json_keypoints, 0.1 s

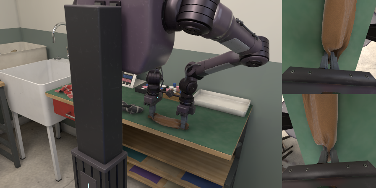R 368 -94 835, -1 0 -100, 100 5 -1, 8. L 365 89 836, 0 0 -100, -100 -5 0, 6. Base. Camera -565 -488 1404, 76 53 -38, 58 -81 2
{"right": {"points": [369.0, -94.1, 954.6, 354.5, -94.5, 834.7, 382.1, -93.2, 834.5]}, "left": {"points": [364.7, 88.7, 956.0, 351.9, 88.2, 836.0, 377.6, 89.6, 836.0]}, "base": [0.0, 0.0, 0.000]}

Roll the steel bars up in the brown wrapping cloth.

{"right": {"points": [370.3, -92.3, 956.9, 356.2, -92.4, 836.9, 384.0, -91.2, 836.9]}, "left": {"points": [364.6, 88.4, 956.3, 352.9, 87.9, 836.3, 376.9, 89.2, 836.3]}, "base": [-0.1, -0.2, 0.000]}
